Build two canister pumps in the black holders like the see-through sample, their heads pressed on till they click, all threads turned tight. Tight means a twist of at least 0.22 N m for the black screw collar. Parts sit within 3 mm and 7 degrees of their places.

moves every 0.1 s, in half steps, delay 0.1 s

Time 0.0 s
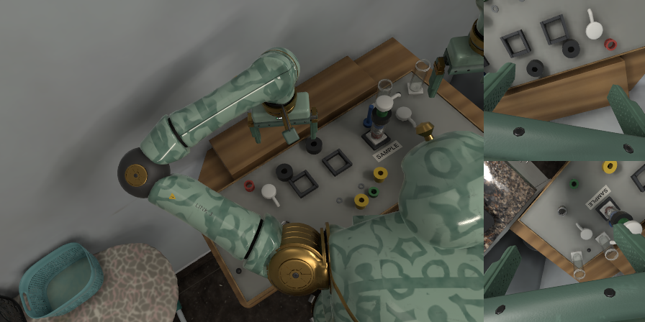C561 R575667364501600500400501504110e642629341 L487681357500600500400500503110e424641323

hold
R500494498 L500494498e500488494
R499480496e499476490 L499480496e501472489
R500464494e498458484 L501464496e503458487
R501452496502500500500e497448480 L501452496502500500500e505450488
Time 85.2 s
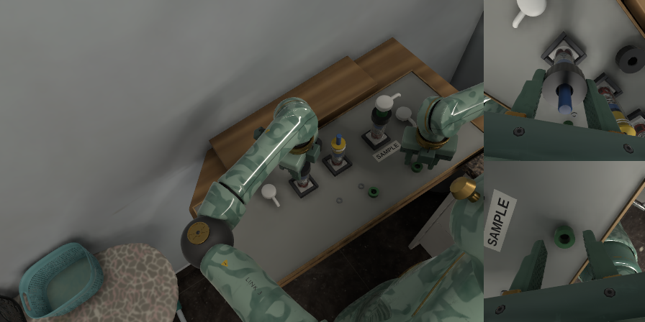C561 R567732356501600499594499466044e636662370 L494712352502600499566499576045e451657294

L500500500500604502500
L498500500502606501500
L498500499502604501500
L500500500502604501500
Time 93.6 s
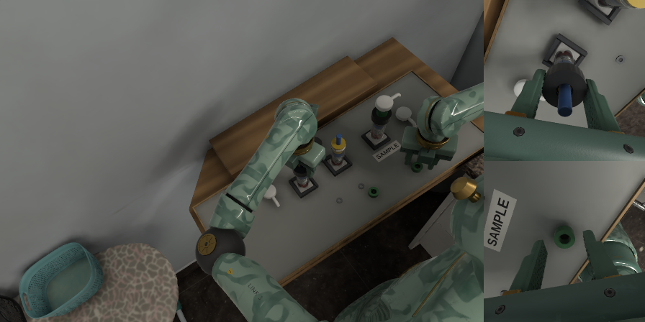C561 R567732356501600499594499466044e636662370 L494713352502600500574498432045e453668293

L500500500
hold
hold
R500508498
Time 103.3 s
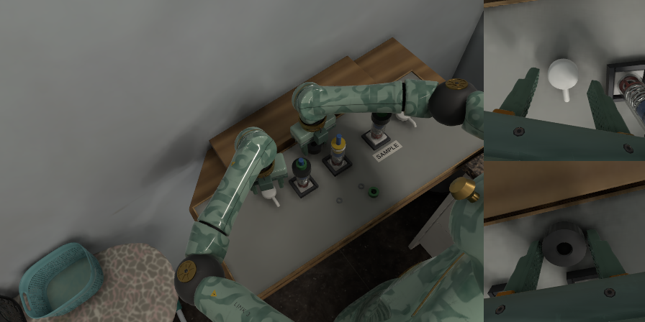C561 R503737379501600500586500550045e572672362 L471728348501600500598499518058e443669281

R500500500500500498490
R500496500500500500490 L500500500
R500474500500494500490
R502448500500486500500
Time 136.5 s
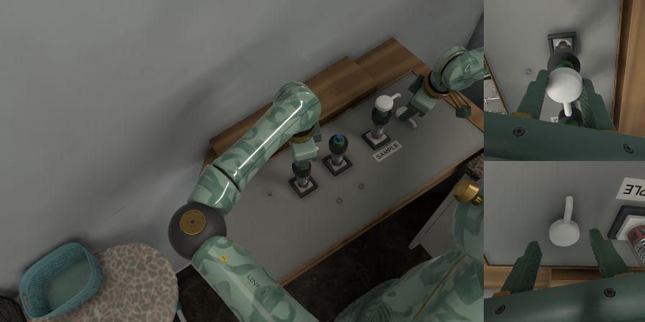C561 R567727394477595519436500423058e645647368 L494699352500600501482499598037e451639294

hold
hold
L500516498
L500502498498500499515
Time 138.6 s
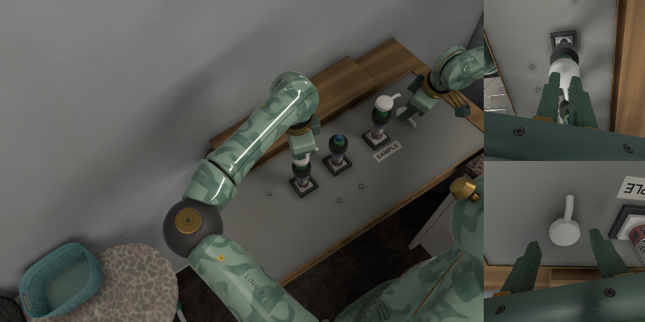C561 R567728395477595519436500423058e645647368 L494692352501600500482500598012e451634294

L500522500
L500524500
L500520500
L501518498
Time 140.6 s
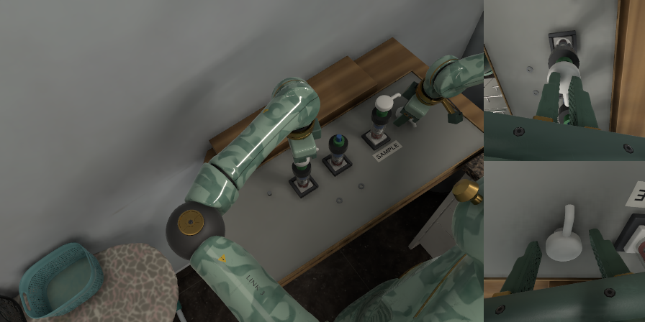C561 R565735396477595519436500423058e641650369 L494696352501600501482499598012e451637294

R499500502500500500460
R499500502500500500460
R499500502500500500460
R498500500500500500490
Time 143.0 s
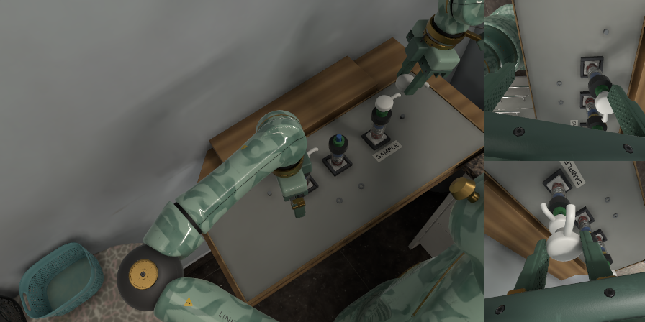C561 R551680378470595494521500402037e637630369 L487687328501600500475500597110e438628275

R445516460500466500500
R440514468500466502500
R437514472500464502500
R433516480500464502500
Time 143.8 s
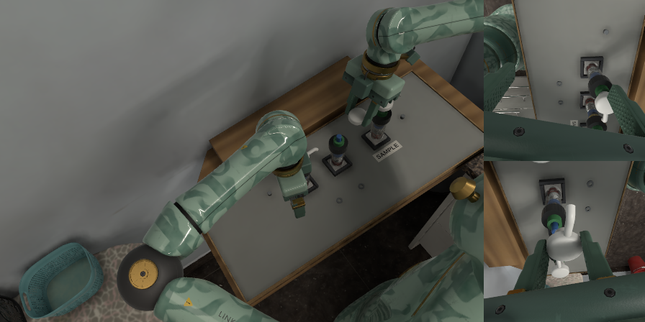C561 R525687366478595479567499425037e610634375 L487687328501600500475500597110e438628275

R472532495502482501500
R489520499
hold
R502500500500500500500
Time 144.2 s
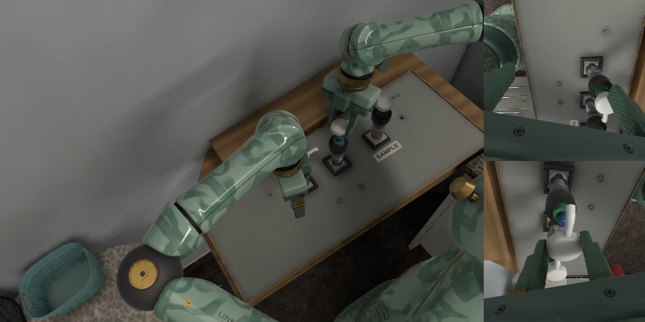C561 R517693365481595476577499436037e600638375 L487687328501600500475500597110e438628275

hold
R500500500
R500510498
R499520496
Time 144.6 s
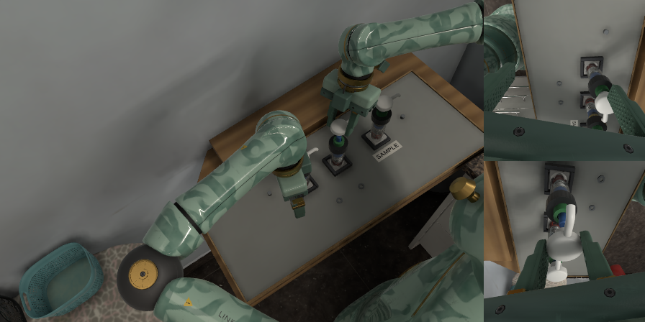C561 R517694365481595476577499436037e600638376 L487687328501600500475500597110e437629275

R499526496
R500524498
R501518498
R502512500
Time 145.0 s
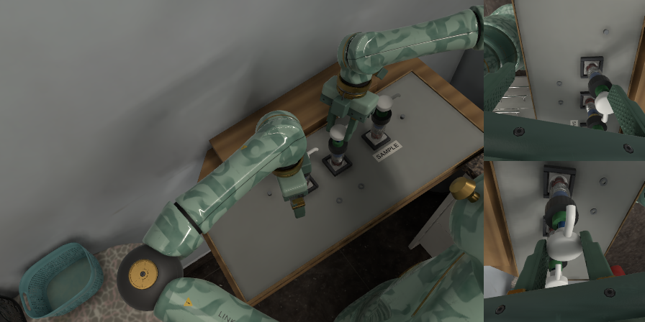C561 R516698364481595476577499436037e600641376 L487687328501600500475500597110e437629275

R502512500
hold
hold
hold
R500516500
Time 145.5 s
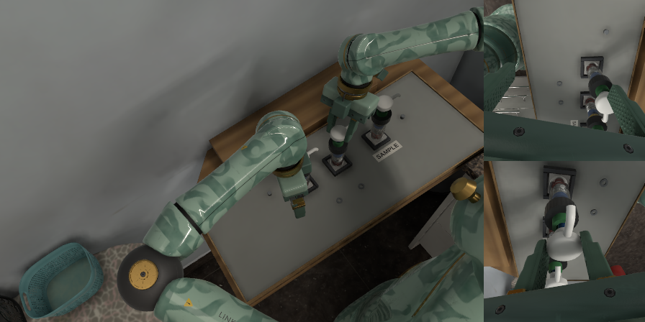C561 R517699364480595476577500436037e600642376 L487687328501600500475500597110e437629275

R500524500
R502526500
R502528500
R500528500
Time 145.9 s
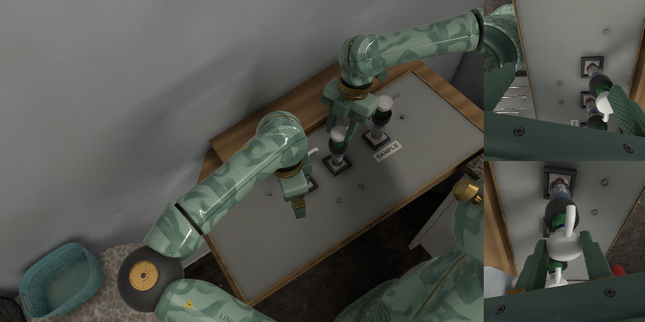C561 R517700364480595476577500436037e600643376 L488687328501600500475500597110e438629275

R500522500
Re494502500
hold
hold
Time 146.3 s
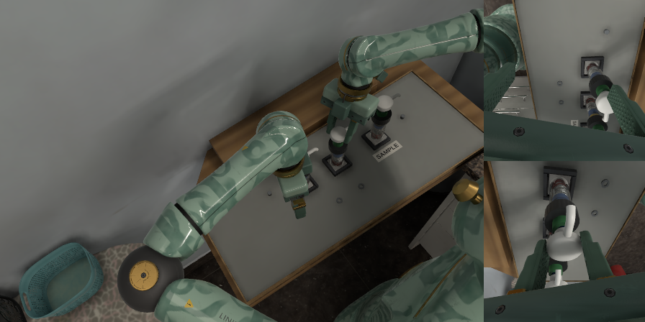C561 R517701364480595476577500436037e600643376 L488687328501600500475500597110e438629275

R502512500
R502504500501500498515
hold
R500502498
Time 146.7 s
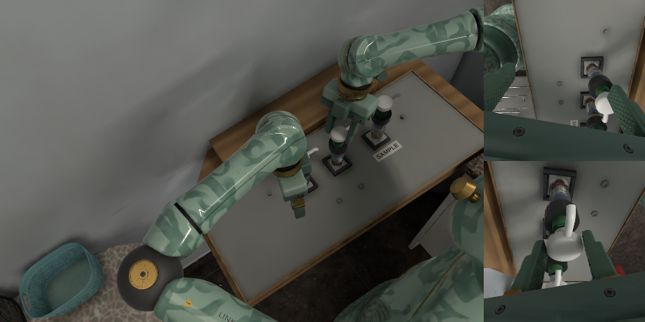C561 R517701365480595476577499436052e600642376 L487687328501600500475501597110e437629275

hold
R502492500
R500474500
R502452501500500500540
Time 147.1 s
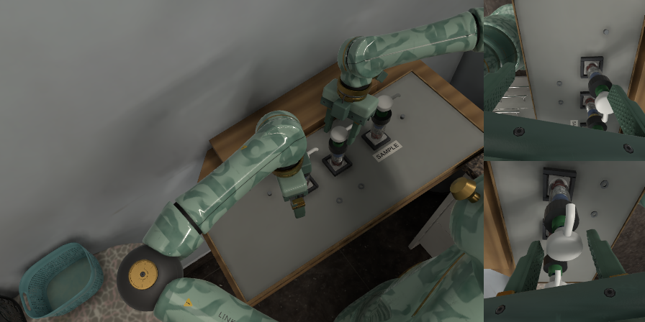C561 R517700364481595476577499436052e600642376 L487687328501600500475500597110e437628275

R512444516505506495540
R523444533510512489540
R533452549515518486519
R540460562518520483500 L500500500
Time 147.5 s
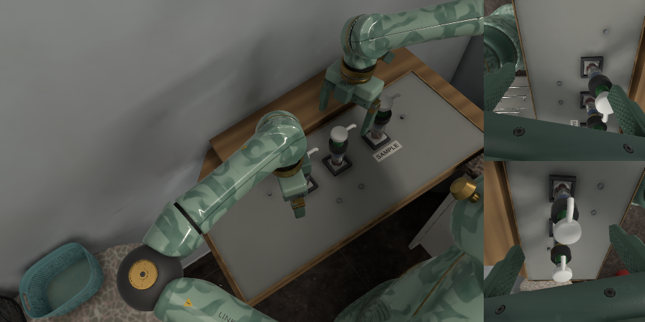C561 R520688370484597482572499431110e601634375 L487687328501600500475500597110e437628275

R546464569517522479500
R546466567515522480500
R538472554513516484500
R529480540510510489500
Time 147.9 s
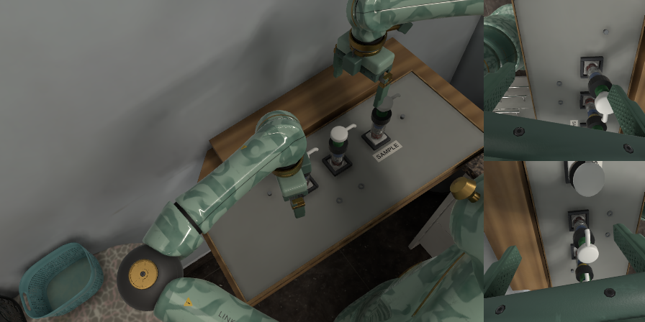C561 R530680386497600497559499420110e603624373 L487687328501600500475500597110e437629275

R516490521504506493500
hold
hold
hold
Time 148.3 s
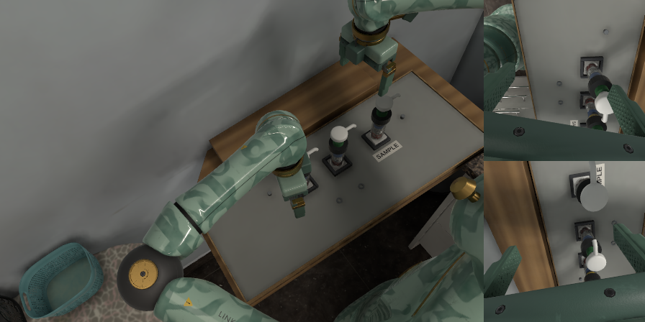C561 R532679388501600499557499418110e603623373 L487687328501600500475500597110e437629275

hold
hold
R502502500
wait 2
R500498498
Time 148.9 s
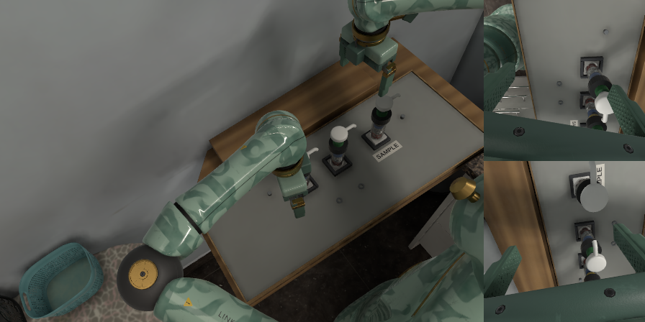C561 R532679388501600499557499418110e603623373 L487687328501600500475500597110e437629275

hold
hold
hold
hold
hold
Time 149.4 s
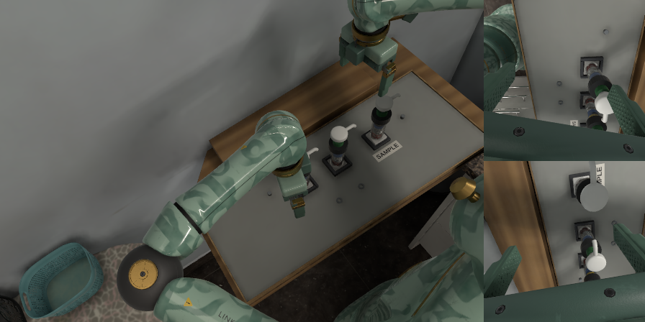C561 R532679388501600499557499418110e603623373 L487687328501600500475500597110e437629275

hold
hold
hold
hold
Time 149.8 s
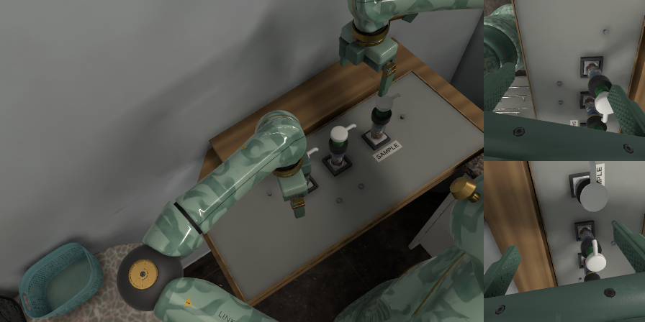C561 R532679388501600499557499418110e603623373 L487687328501600500475500597110e437629275

done
